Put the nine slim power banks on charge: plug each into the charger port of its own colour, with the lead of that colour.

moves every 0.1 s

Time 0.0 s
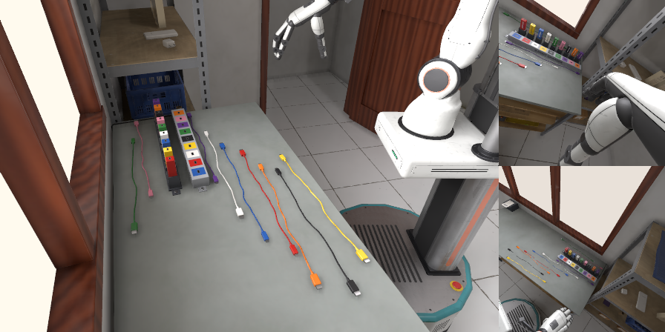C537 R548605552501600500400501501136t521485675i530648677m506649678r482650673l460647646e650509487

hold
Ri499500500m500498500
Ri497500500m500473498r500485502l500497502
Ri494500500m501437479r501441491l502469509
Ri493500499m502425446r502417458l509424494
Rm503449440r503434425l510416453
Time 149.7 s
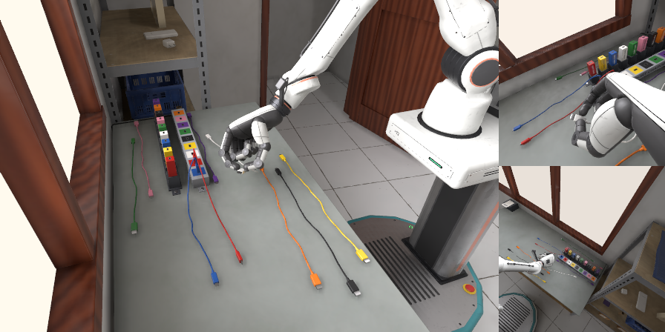C537 R496640426489571430407518532001t524549656i526580658m509564589r486561579l469559572e596508464

R501497500510487508500
R500497500510487508500
R499497500510487508500
R500498500509487507500
R501498500509487507500
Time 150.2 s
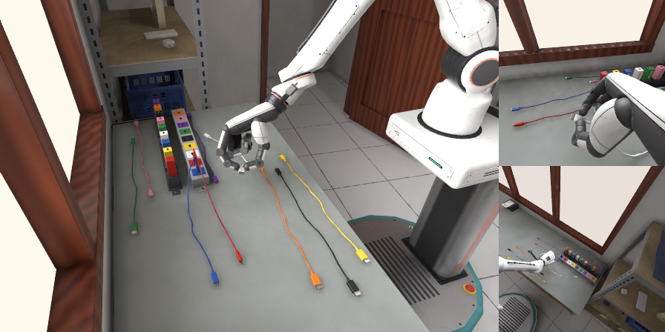C537 R496640426495582443400500509001t524549656i526580658m509564589r486561579l469559572e596508464

R500498500510487508500
R500498500510487508500
R501498500510486507500
R501498500510487507500
R501498500510487508500
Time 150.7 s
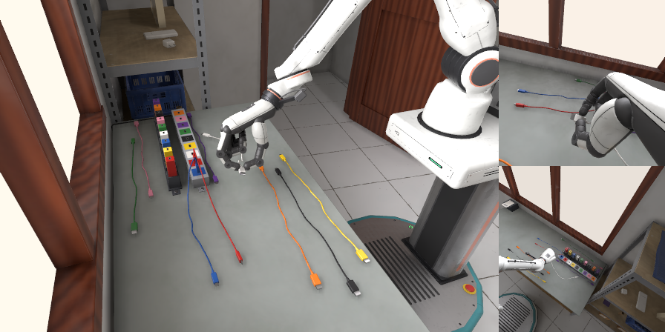C537 R496640427495591459403486482001t524549656i526580658m509564589r486561579l469559572e596508464

R501498499509486508500
R501498500509486508500
R501498500510487507500
R501498500510487507500
R501498500510487508500
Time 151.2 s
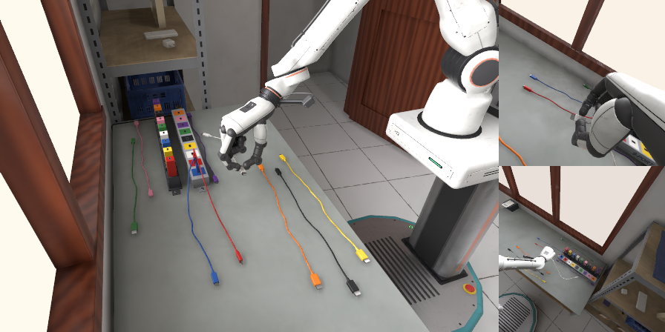C537 R495639428490596474412479457001t524549656i526580658m509564589r486561579l469559572e596507464

R502499500509487508500
R502499499509487507500
R502499499509486507500
R501498499508487507500
R501498500505492505500
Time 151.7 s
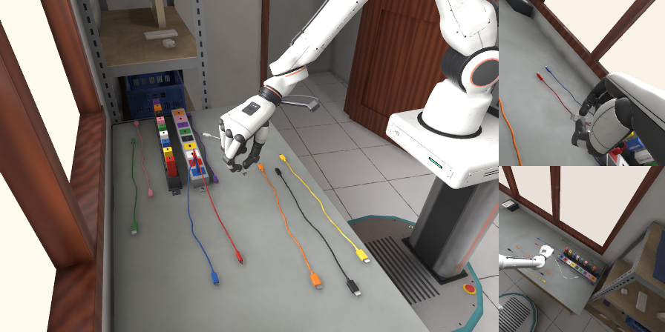C537 R495639428480597489431478431001t524549656i526580658m509564589r486561579l469559572e597507464

hold
hold
hold
R501499500503494503500
R502499499507488507500
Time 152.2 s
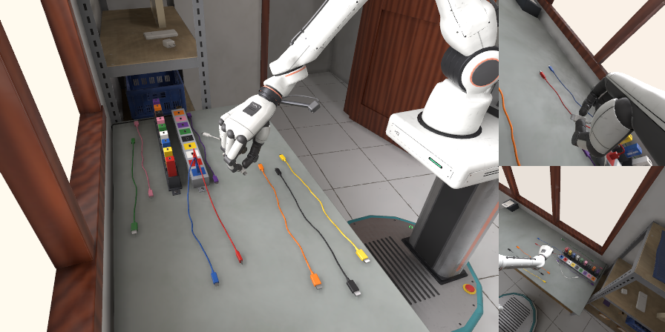C537 R495639428478597491437478426001t524549656i526580658m509564589r486561579l469559572e597507464

R502499499509486508500
R502498499508486508500
R501498500508485508500
R502499500508485508500
R502499500508486507500
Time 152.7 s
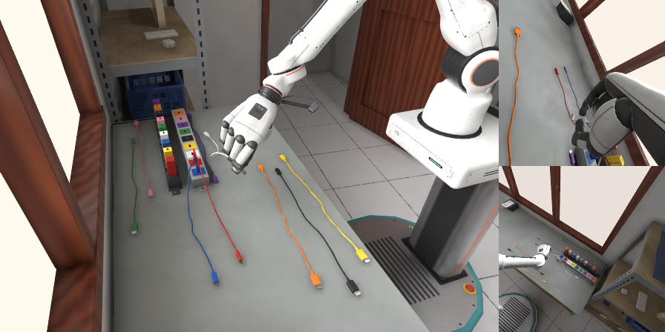C537 R495639428464593498463484409001t524549656i526580658m509564589r486561579l469559572e597507463

R502499500508486507500
R501499500509486508500
R502499500509486508500
R502499500508486507500
R501499500508486507500
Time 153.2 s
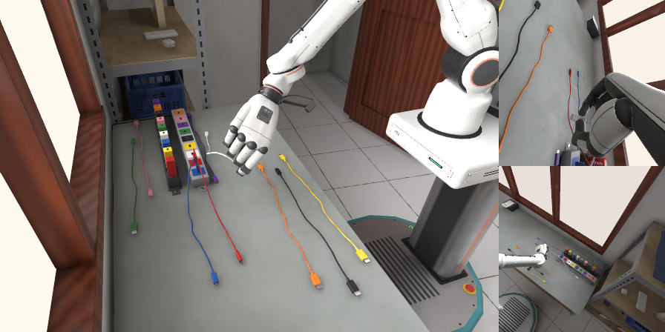C537 R495638428452588501488495401001t524549656i526580658m509564589r486561579l469559572e597507463

R501499500508486508500
R502499500508486508500
R502499501508486508500
R501499501509486507500
R501499501509486507500
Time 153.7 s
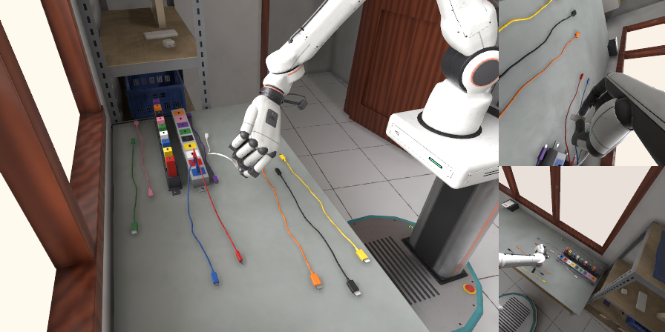C537 R494638428439579500514511402001t524549656i526580658m509564589r486561579l469559572e597507463

R501499501508486508500
R502500501508486508500
R502499501508486507500
R502499501508486507500
R502499501507485508500
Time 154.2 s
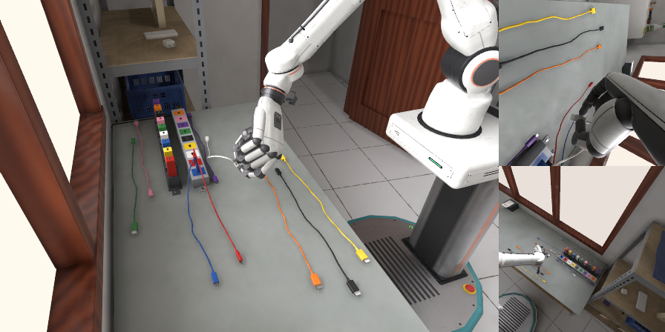C537 R494637428428569492539531414001t524549656i526580658m509564589r486561579l469559572e598507462

R502500501507485508500t502516491i502487493
R502500502507485507500
R502499501507485507500
R502499501506485508500
R502499501506485508500
